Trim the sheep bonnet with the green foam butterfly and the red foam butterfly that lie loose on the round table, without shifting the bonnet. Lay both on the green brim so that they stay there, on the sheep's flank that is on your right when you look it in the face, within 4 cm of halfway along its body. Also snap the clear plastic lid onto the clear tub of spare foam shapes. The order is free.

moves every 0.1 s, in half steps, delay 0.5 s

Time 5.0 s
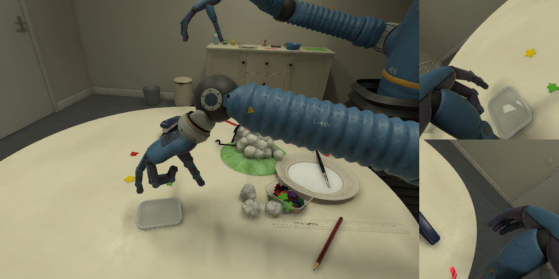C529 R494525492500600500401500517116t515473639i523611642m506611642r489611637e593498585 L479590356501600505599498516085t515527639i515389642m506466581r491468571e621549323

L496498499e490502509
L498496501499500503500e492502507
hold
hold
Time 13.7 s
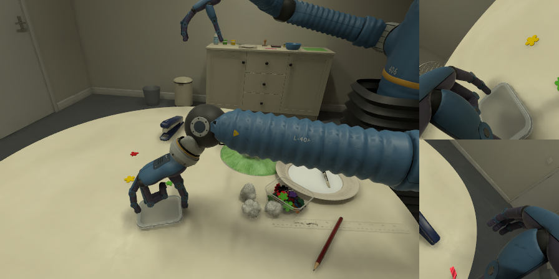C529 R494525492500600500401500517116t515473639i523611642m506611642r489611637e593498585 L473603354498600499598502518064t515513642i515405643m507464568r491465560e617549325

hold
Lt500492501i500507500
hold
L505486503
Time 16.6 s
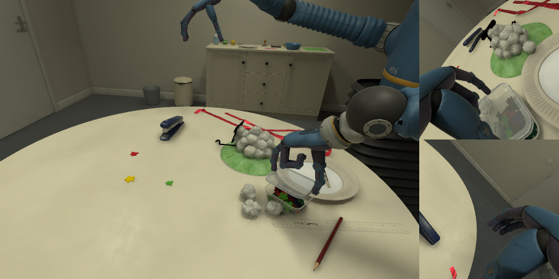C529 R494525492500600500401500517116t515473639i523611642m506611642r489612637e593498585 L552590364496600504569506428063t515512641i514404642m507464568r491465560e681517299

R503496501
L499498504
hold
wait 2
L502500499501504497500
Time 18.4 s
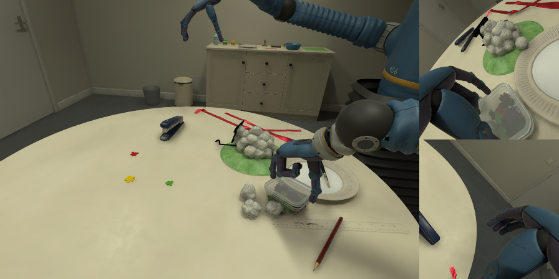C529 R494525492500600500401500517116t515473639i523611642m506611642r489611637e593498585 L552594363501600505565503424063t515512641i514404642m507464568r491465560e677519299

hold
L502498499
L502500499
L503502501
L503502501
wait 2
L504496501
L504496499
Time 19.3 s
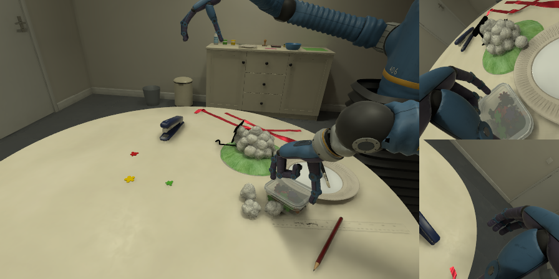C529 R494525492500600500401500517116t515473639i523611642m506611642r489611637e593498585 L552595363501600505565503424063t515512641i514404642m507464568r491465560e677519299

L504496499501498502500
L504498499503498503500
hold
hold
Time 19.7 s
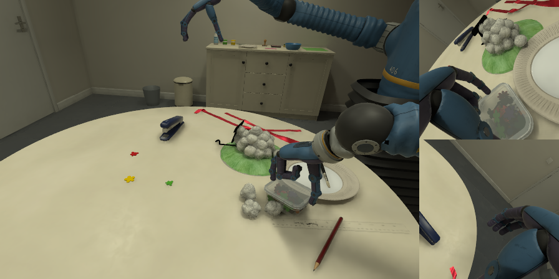C529 R494525492500600500401500517116t515473639i523611642m506611642r489611637e593498585 L552595363501600505565503424063t515512641i514404642m507464568r491465560e677519299

hold
hold
L501496504
L501498504
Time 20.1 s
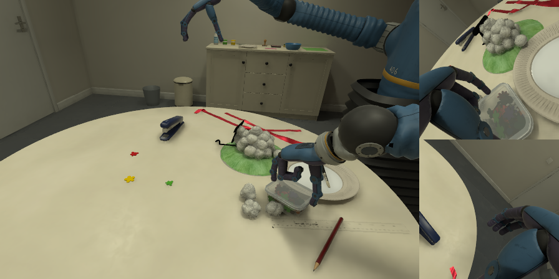C529 R494525492500600500401500517116t515473639i523611642m506611642r489611637e593498585 L552596362499600507566505425063t515512641i514404642m507464568r491465560e678519299

L503500501
hold
L503500501
hold
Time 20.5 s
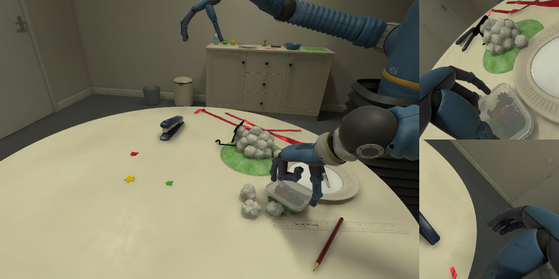C529 R494525492500600500401500517116t515473639i523611642m506611642r489611637e593498585 L552596362499600507566505425063t515512641i514404642m507464568r491465560e678519299

L503496501
hold
hold
hold
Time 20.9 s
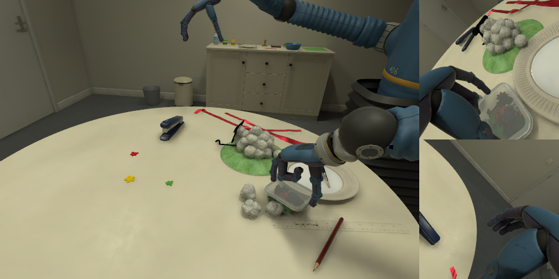C529 R494525492500600500401500517116t515473639i523611642m506611642r489611637e593498585 L552596362499600507566506425063t515512641i514404642m507464568r491465560e678519299

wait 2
Lt500495501i501507500
Lt500498500i500503500
Lt500501500i500499500
hold
Lt500501500i500499500
Lt500501500i500498500
Lt500502500i500497500
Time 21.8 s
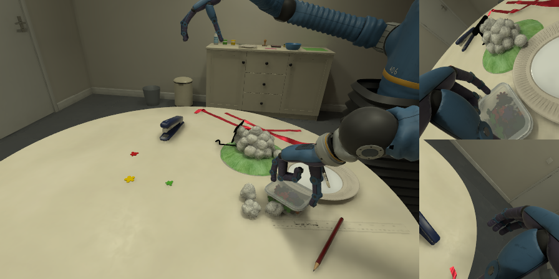C529 R494525492500600500401500517116t515473639i523611642m506611642r489611637e593498585 L552596362499600507566506425063t515512641i515404642m507464568r491465560e678519299

Lt500506500i500493500m500501503r500501502
Li500493500m500501507r500502506
Li500494500m500502509r500503508
Li501498500m500500507r500501507
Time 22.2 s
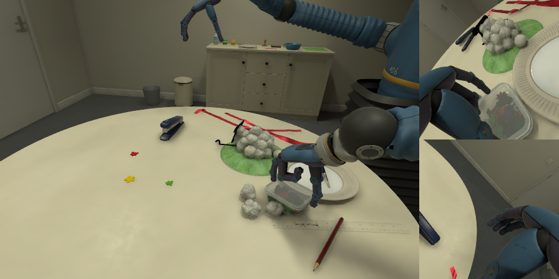C529 R494525492500600500401500517116t515473639i523611642m506611642r489612637e593498585 L552596362499600507566506425065t515513641i515403642m507464568r491465560e678519299

Li501501500m500501506r500501505
hold
Li500502500
Lm500500501
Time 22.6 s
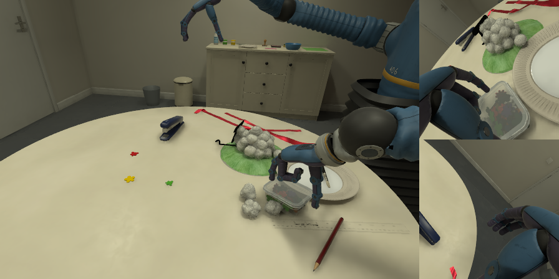C529 R494525492500600500401500517116t515473639i523611642m506611642r489611637e593498585 L552596362499600507566505425073t515519641i514397642m507465571r491467562e678519299

hold
hold
L501490502496500501500
L501482504492500501500
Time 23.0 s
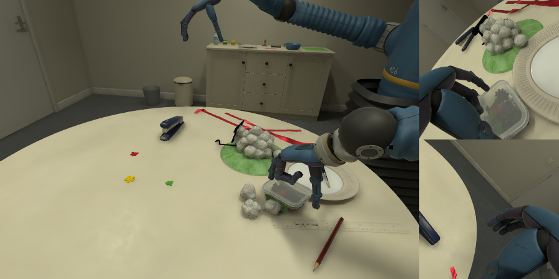C529 R494525492500600500401500517116t515473639i523611642m506611642r489611637e593498585 L552596362499600507566505425074t515519641i515396642m507466579r491468570e678519299

L500478506491500499500
L499480509491500499500i500501500
L498488507
hold
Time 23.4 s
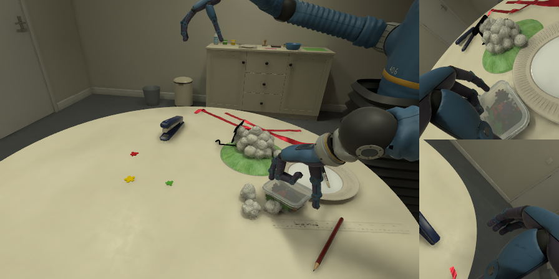C529 R494525492500600500401500517116t515473639i523611642m506611642r489611637e593498585 L552596362499600507566505425073t515519641i515397642m507466580r491469570e678519299

hold
Lt501498500i500501500
L503494501t501495500i500505500
Lt500493502i500508500
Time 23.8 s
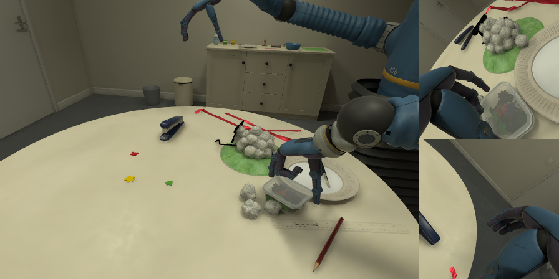C529 R494525492500600500401500517116t515473639i523611642m506611642r489611637e593498585 L552593363500600501566501425073t515519641i515397642m507466580r491469570e677519299

Lt500492502i500510500
Lt500490500i500511500
Lt500493499i500511500
Lt500496499i500505500
Lt500496500i500504500
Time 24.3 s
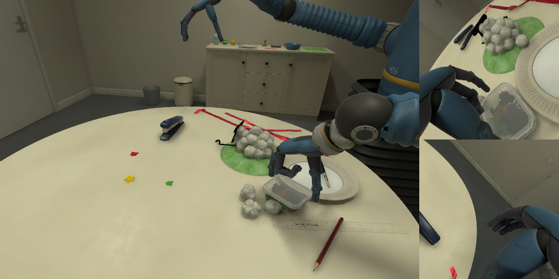C529 R494525492500600500401500517116t515473639i523611642m506611642r489611637e593498585 L552593363500600500566500425070t515517641i515399642m507466580r491469570e677519299

Lt500495502i500503500
Lt500491503i500513499m500500497r500500498
Lt500503498i500501500m500499500r500500501
Lt500503496m500500501
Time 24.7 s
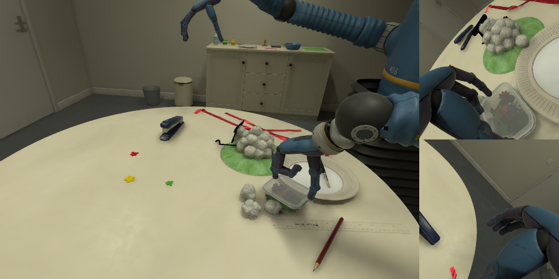C529 R494525492500600500401500517116t515473639i523611642m506611642r489611637e593498585 L552593363500600500566500425052t515506642i515413642m507466580r491469570e677519299

Lt500499496m500500502
Lt500497503i500506499m500500499r500500499
Lt500504501i500499500m500500499r501500500
Lt500503498m500500501
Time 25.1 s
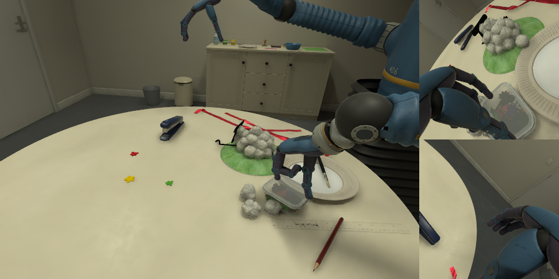C529 R494525492500600500401500517116t515473639i523611642m506611642r489612637e593498585 L552593363500600500566500425044t515501646i515419642m507466580r491469570e677519299

Lt500500497m500500501r500500501
Lt500497501i500503500r499500500
Lt500491505i501514498m500500497r499499497
Lt500481504i501524495m500500496r500500496
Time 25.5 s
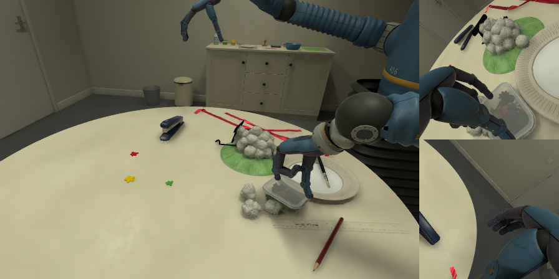C529 R494525492500600500401500517116t515473639i523611642m506611642r489611637e593498585 L552593363500600500566500425043t515501645i515421642m507466580r491469570e677519299

Lt500478502i501522495m500500496r500500496
Lt500511495i499486502m500500502r500501502
Lt500516495
Lt500513496
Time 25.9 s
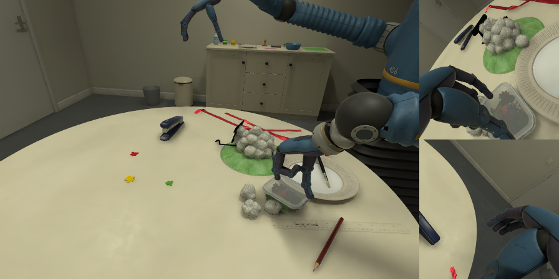C529 R494525492500600500401500517116t515473639i523611642m506611642r489611637e593498585 L552593363500600500566500425046t515503644i515419642m507466580r491469571e677519299

hold
hold
hold
hold
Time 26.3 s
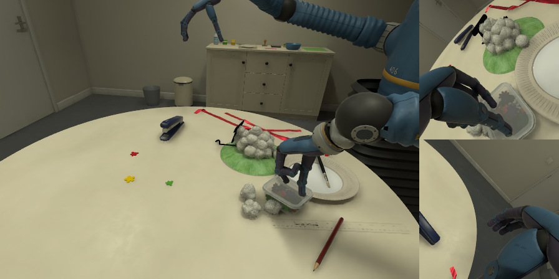C529 R494525492500600500401500517116t515473639i523611642m506611642r489612637e593498585 L552593363500600500566500425032t515495645i515430641m507465578r491469568e677519299

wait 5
L503498501
L503500501
L503502501
hold
L501498504
hold
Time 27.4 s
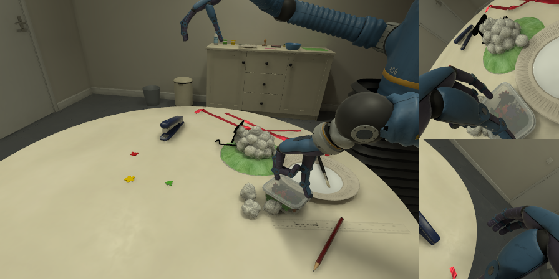C529 R494525492500600500401500517116t515473639i523611642m506611642r489611637e593498585 L552593363500600500566500425045t515501643i515417642m507465580r491469570e677519299

L503496501
hold
L501496502
L498496507
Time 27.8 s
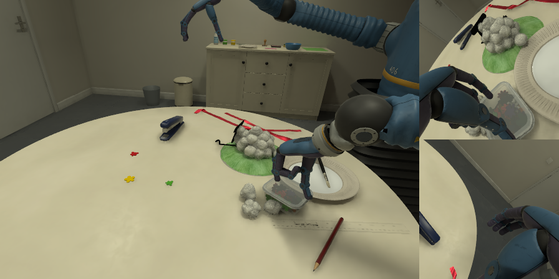C529 R494525492500600500401500517116t515473639i523611642m506611642r489611637e593498585 L552594363500600500566500425045t515501643i515417642m507465580r491469570e677519299

L496496512
L497498509
L499500504
hold
hold
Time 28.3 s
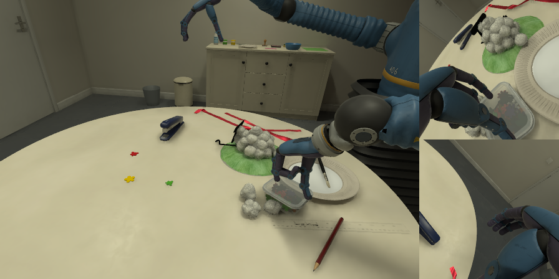C529 R494525492500600500401500517116t515473639i523611642m506611642r489611637e593498585 L551594363500600500566500425045t515501643i515417642m507465580r491469570e677519299

hold
L503498501
L503504501
L503510501
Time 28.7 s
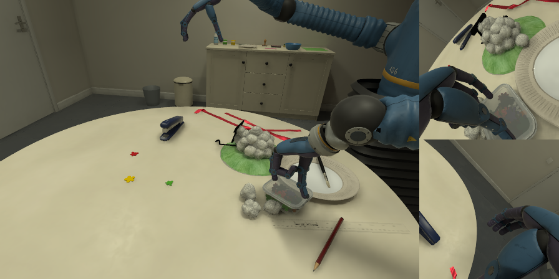C529 R494525492500600500401500517116t515473639i523611642m506611642r489611637e593498585 L551595365500600500566500425045t515501643i515417642m507465580r491469570e675520299

L503512501
Lt499499500
hold
L503510501
hold
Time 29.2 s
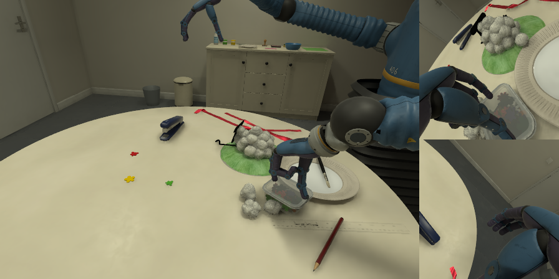C529 R494525492500600500401500517116t515473639i523611642m506611642r489611637e593498585 L551595365499600500566501425045t515501643i515417642m507465580r491469570e675520299

hold
Li500499501
Lt499498500
L504510501
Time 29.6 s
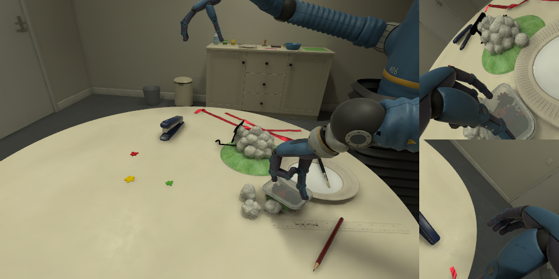C529 R494525492500600500401500517116t515473639i523611642m506611642r489611637e593498585 L551596365499600501566501425045t515501642i515417641m507465580r491469570e675520299

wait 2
Li501500501
Li501500502
hold
Lt500499500
L503500503t500496500i500503500
L503478503497500497500t500493501i500507500
L495454504t500490501i500510499
L483434506497496499500t500490501i500511500
L458446512500488500500t500488501i500511500
L427480520500480500500t499488500i500511500
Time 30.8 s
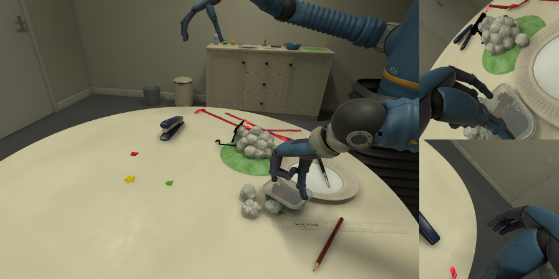C529 R494525492500600500401500517116t515473639i523611642m506611642r489611637e593498585 L551596365499600501566502425044t515500643i515417642m507465580r491469570e676520299

L405504525499474498500t499488500i500511500
L399512525499472498500t499495500i500505500
R503496501 L399510525498472501500t498495500i500504500
L401508524499472503500i500503499
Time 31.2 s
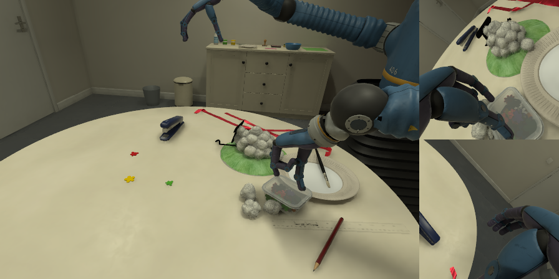C529 R494525492500600500401500517116t515473639i523611642m506611642r489611637e593498585 L549588365500600500567500426031t516491644i515427642m506464580r491469570e675520299

L401508524499472503500t498495500i500505498m500501497r500499497e404550542
L399510525498472501500t499498500i500501500m500502501r500500501e406544546
R503498501 L399508525498472501500t499498500i500501500m500502501r500500501
L399512525497472503500t499497500i500502500m500502498r500500499
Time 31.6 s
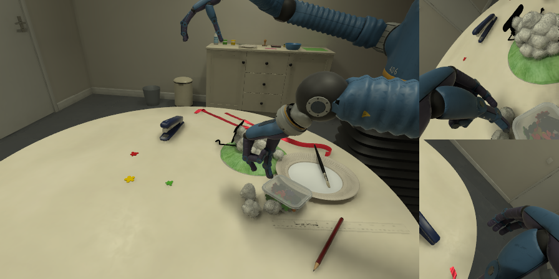C529 R494525492500600500401500516116t515473639i523611642m506611642r489611637e593498585 L530587369502600500579499438013t517480645i515439643m506464580r491469570e658531303

L398510523497474503500t499500500i500499500m500501501r500500501
L401510524499474503500t499496500i500503499m500501499r500500499
L411510523498474501500t499499500i500498501m500501502r500500502e421522562
L426514518498476501500i500501500m500501501
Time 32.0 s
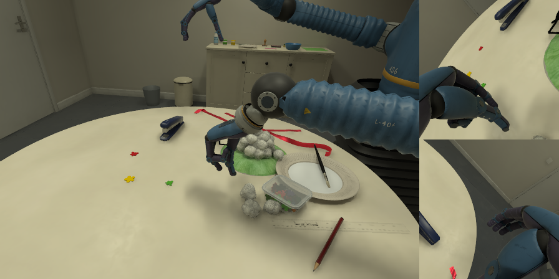C529 R494524493500600500401500517116t515473639i523611642m506611642r489612637e593497585 L508590374502600501590499456010t516478645i515443641m506464579r491468568e639541311

L446516514499482503500t499497499i500502499m500501499r500499498
L465522509499490503500t499499499i500499500m500501502r501500500
L480524504m500501502
L490524503498498501500i499498501r500501502
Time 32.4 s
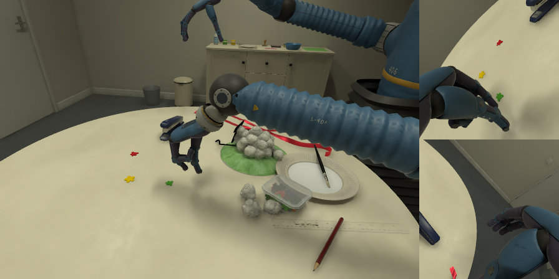C529 R494525492500600500401500517116t515473639i523611642m506611642r489611637e593498585 L486593379502600501597498474010t516478645i515442642m506465579r491469570e621549323

R503496501 L495524504
L499526503
L502518499
L503506501
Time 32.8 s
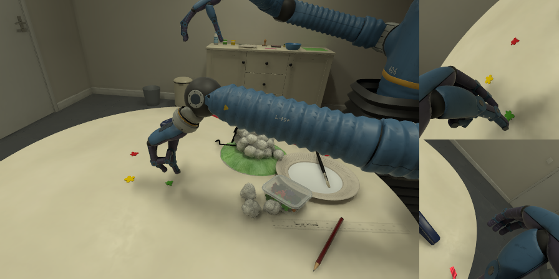C529 R494525493500600500401500517116t515473639i523611642m506611642r489611637e593498585 L473598382502600501599498488007t517476644i516442642m506465580r492468569e610552332

hold
hold
hold
L499494498t499501499
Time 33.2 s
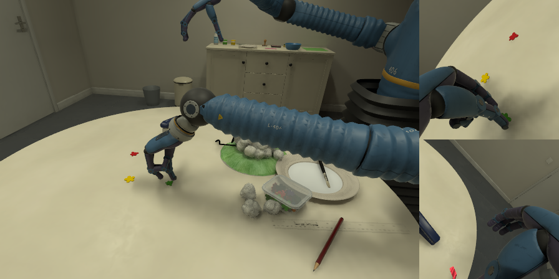C529 R494525493500600500401500517116t515473639i523611642m506611642r489611637e593498585 L472604382502600500599498488008t517476644i515441642m506465581r491469571e609554334

L499494496
L499492498
L502494499
hold
hold
